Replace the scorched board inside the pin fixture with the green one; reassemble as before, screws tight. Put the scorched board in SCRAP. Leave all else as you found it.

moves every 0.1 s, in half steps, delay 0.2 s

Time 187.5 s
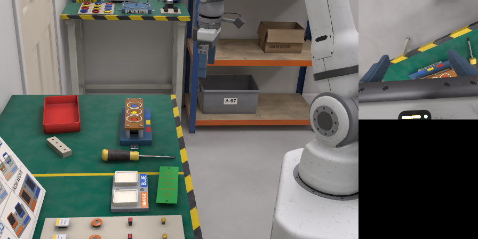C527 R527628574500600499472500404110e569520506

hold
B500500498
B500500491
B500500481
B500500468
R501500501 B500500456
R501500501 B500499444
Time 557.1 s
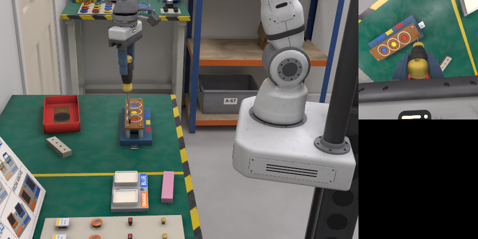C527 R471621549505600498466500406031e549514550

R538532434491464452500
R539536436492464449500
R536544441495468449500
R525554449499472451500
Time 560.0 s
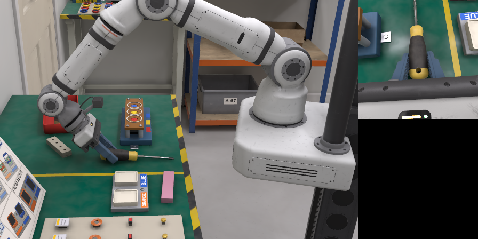C527 R465676526568573504506500400037e490566535

hold
R500486500
R497460500
R499434498
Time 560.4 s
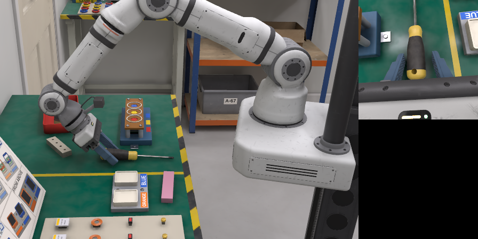C527 R465676526567574504506500400050e490565535

R506416495
R516410491
R524410489
R527420490
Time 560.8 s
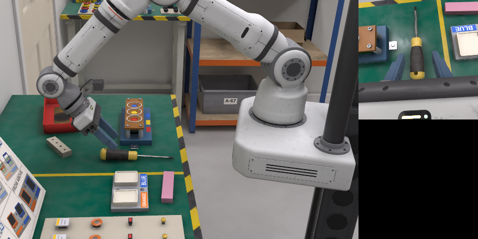C527 R465661526566575504506500400050e494557535

R523436490
R515460494
R506482498
hold
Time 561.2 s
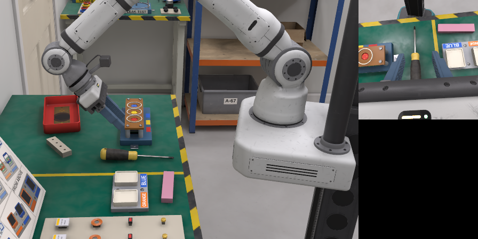C527 R470646524566575504506500400050e503545535

hold
hold
hold
hold
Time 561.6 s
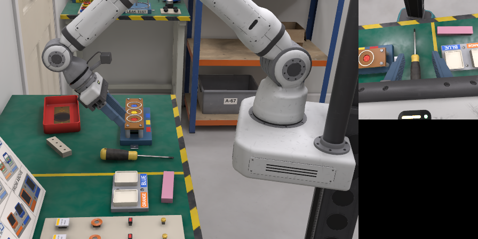C527 R470645523567574504506500400050e504544535

hold
hold
hold
hold
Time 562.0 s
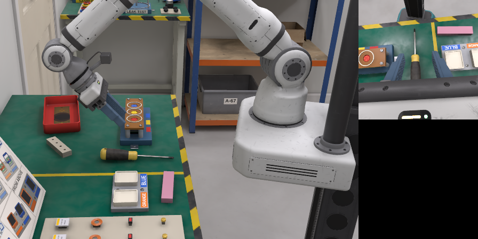C527 R470645524567574504506500400050e504544535

hold
hold
hold
hold
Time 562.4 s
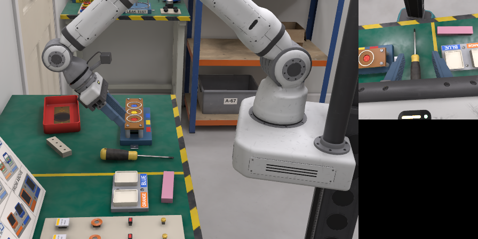C527 R470645524567574504506500400050e504544535

done
